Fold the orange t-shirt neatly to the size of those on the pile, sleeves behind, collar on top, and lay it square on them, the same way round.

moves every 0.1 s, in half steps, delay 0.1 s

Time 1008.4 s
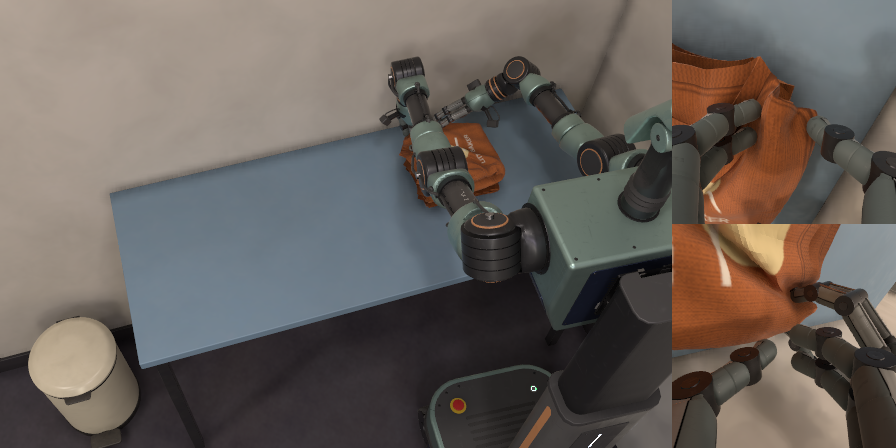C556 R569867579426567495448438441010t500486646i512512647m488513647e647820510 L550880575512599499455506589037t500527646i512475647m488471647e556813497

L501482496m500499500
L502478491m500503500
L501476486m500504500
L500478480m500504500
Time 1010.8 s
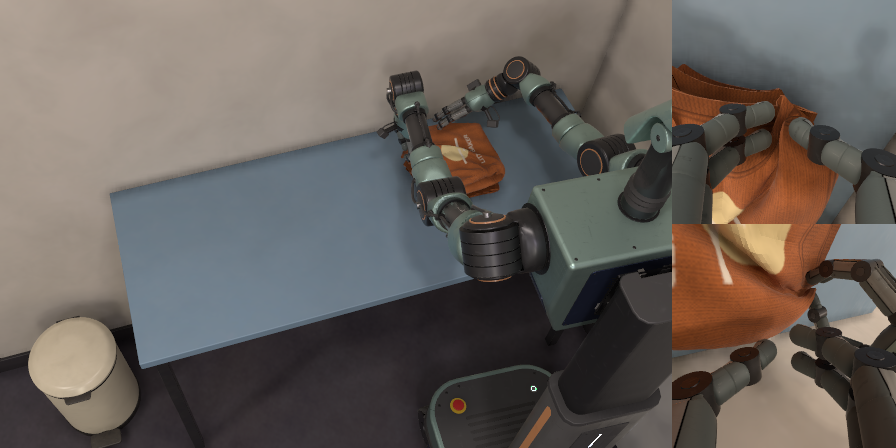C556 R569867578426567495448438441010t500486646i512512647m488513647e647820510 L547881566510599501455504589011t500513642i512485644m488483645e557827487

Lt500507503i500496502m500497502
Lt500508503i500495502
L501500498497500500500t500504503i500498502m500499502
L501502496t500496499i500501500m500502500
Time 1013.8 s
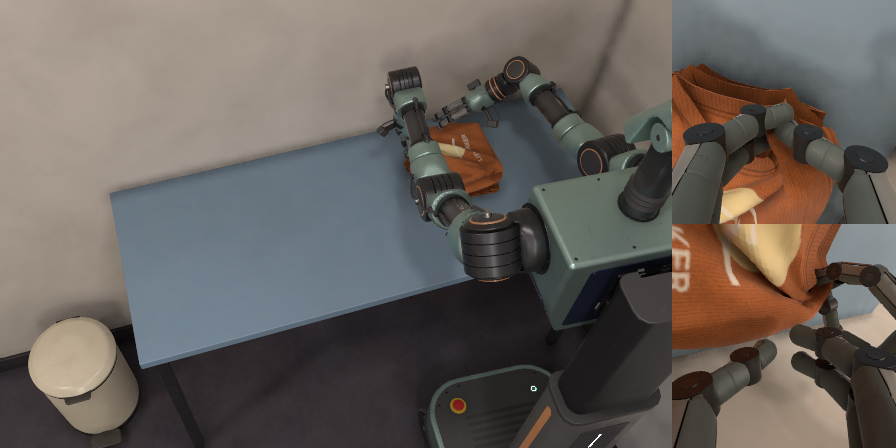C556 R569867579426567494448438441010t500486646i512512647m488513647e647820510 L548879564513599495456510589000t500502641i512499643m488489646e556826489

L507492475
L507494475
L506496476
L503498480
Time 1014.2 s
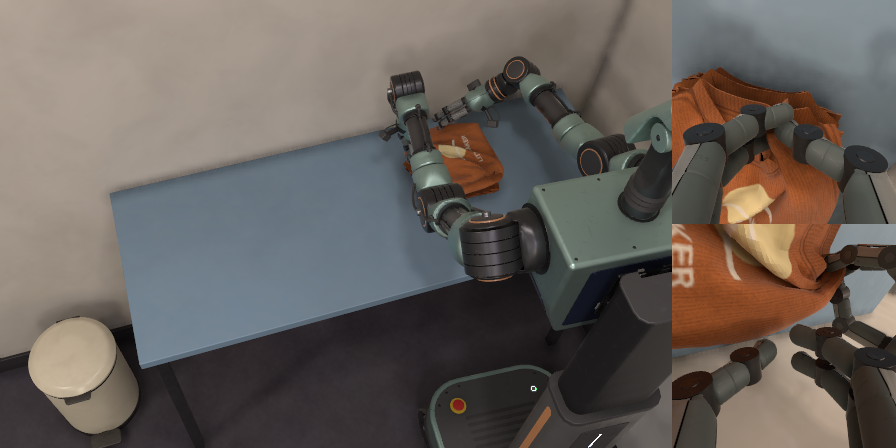C556 R569867578426567494448438441010t500486646i512512647m488513647e647820510 L549878559512599495456510589000t500502641i512499643m488489646e557830485

L503498482
L504498488
L503498492
hold
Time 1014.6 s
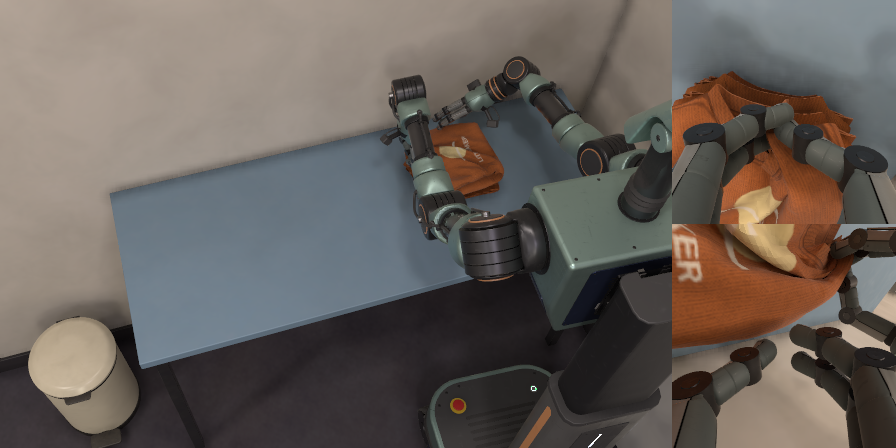C556 R569867578426567494448438441010t500486646i512512647m488513647e647820510 L549878557512599495456510589000t500501641i512499643m488489646e558833482

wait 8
R505494496498500499500 L504498495498500499500
R508492496
R516486495494500498500 L506498495497498500500
R522484492490502497500 L511496493497494500500
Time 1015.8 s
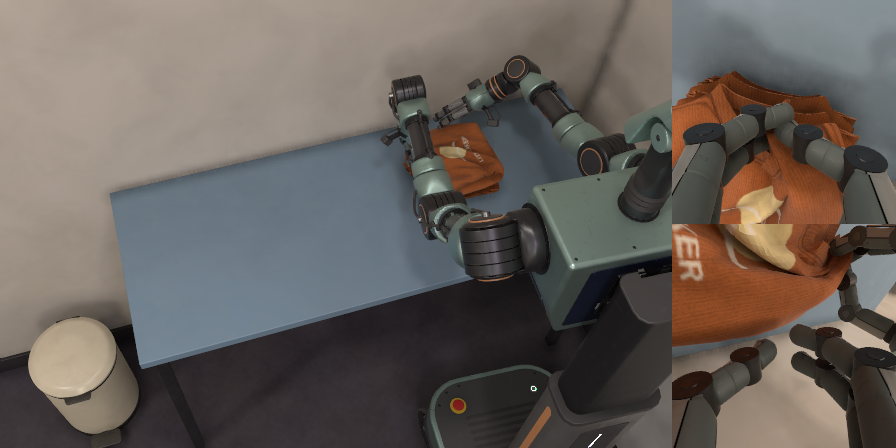C556 R569867579427568494448438442010t500486646i512512647m488513647e647820510 L550878556513599494456511589000t500501641i512499643m488489646e558833482

R526482490487502497500 L512496491497494500500
R527486485487502497500 L512498491497494500500
R526488482485502496500 L512498491496494499500
R524492478484502495500 L512498491496494499500
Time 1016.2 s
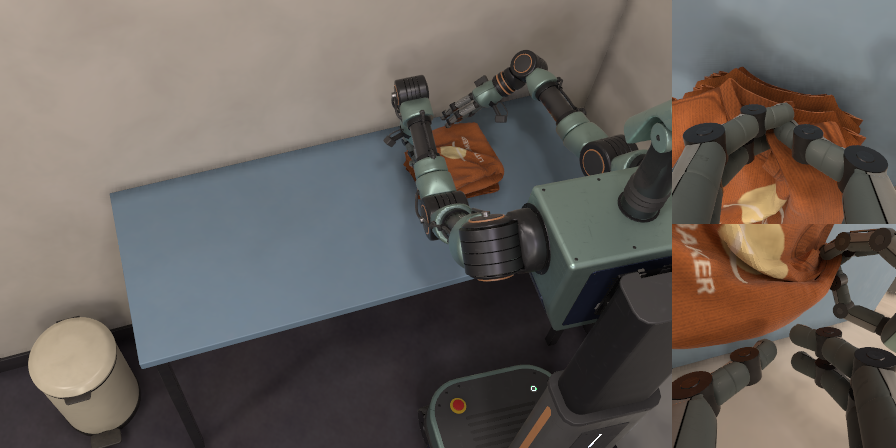C556 R574864577428569489445435448010t500486646i512512647m488513647e649821510 L552878555513599492452513587000t500501641i512499643m488489646e559833482

R525494474481500492500 L512496491496494499500
R529494469478500493500 L512498491496494499500
R529494466478500493500 L512498491494494501500
R528498464478500493500 L512498491494492501500
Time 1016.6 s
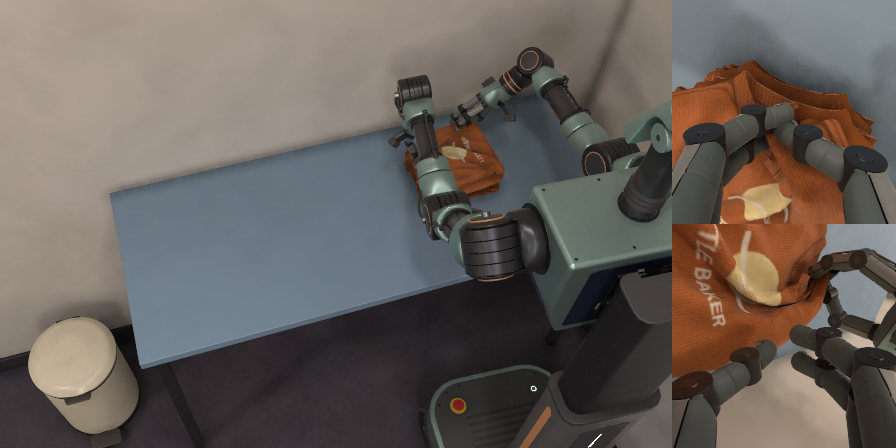C556 R580863572432570480441431457010t500486646i512512647m488513647e650823510 L554878554514598490448516584000t500501641i512499643m488489646e560833482

R523498464478500493500 L511496493496492499500
R519500462481500492500 L511498493496492499500
R517502462481500492500 L512498491494494501500
R514508463481500492500 L512498491494494501500
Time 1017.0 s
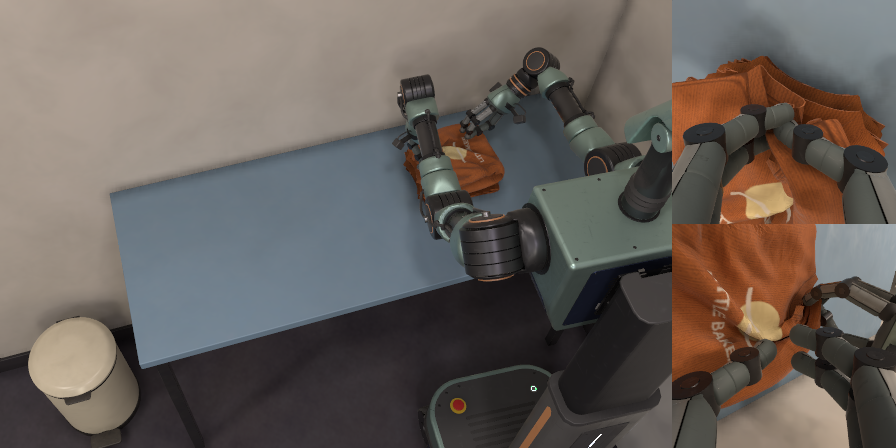C556 R585863565436570470437429469010t500486646i512512647m488513647e652825508 L556878553515598487444520580000t500501641i512499643m488489646e561833483

R514510465482500494500 L512498491494494501500
R512510469486500495500 L511500493496494499500
R508508476491500495500 L506500495497494500500
R505506481492498497500 L504498495
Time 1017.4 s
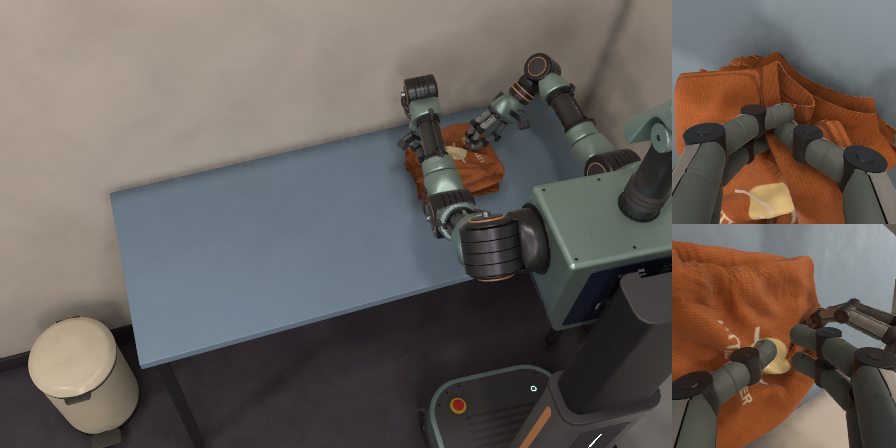C556 R588865558439569461433429478010t500486646i512512647m488513647e652828506 L559878551516597483440523577000t500501641i512499643m488489646e562833483

hold
hold
hold
hold
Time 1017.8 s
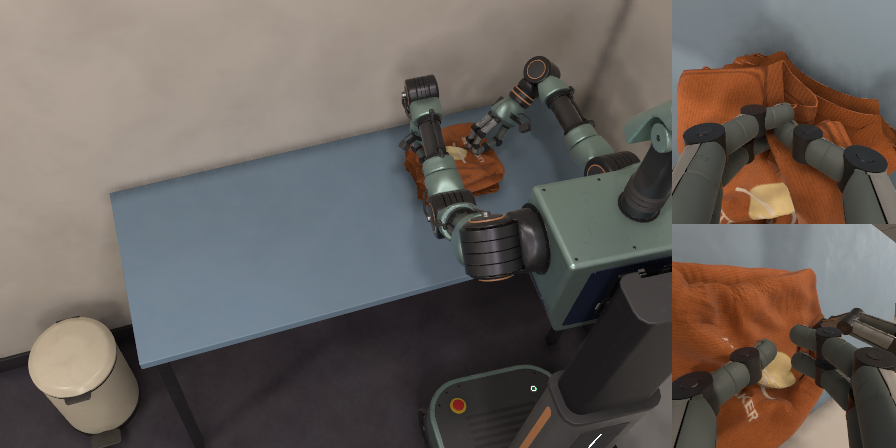C556 R589866556441569459432429479010t500486646i512512647m488513647e652828505 L559878551516597483439523576000t500501641i512499643m488489646e563833483

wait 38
R490502500
R479508504
R473514509
R471518511
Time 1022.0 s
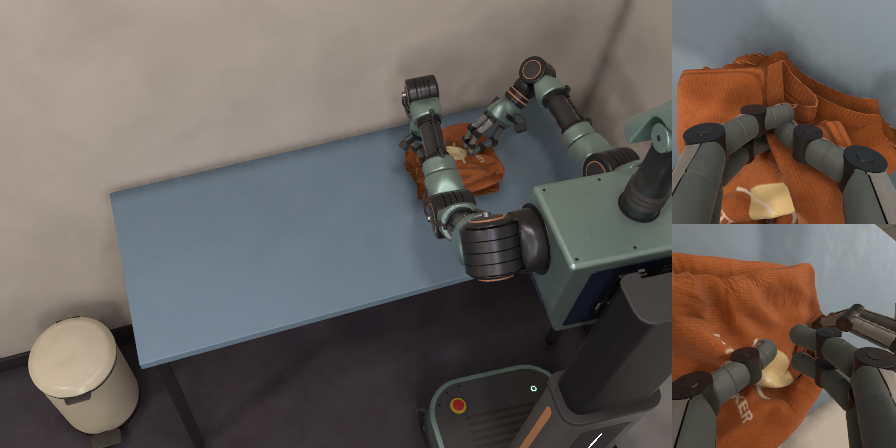C556 R586868557441569458432429479010t500486646i512512647m488513647e651827507 L559878551516597483439523576000t500501641i512499643m488489646e563833483

R475520509
R485522503
R491522498
R496518495
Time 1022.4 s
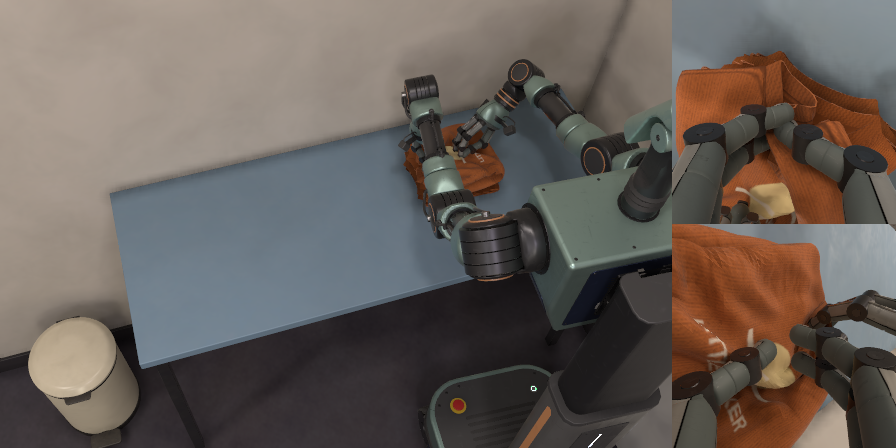C556 R581873559441569458432429479010t500486646i512512647m488513647e649820511 L559878551516597483439523576000t500501641i512499643m488489646e563833483

R500514490
R503512487
R505510484
R506506482
